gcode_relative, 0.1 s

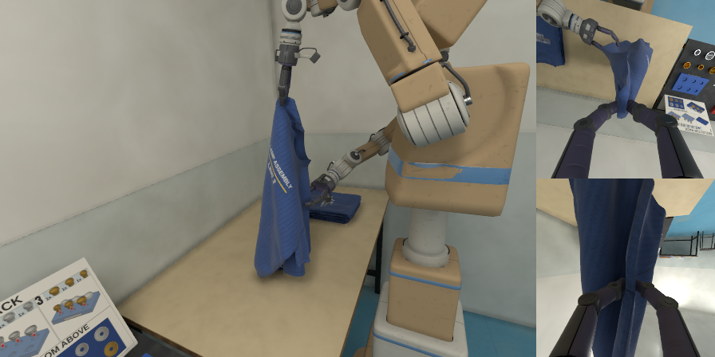R 381 29 296, 29 92 -27, -95 30 0, 0, tips 0 -4 147, 0 12 147. L 405 100 652, 22 0 -98, -26 96 -6, 1, tips 0 7 146, 0 -11 147. Base. Camera 32 858 692, 48 -82 -31, -87 -48 -9

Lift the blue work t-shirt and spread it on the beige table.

T1 G91 G1 X-0.4 Y-4.2 Z3.5
T2 G91 G1 X1.8 Y0.6 Z0.6 A0.2 B-0.5 C0.3 S0.0
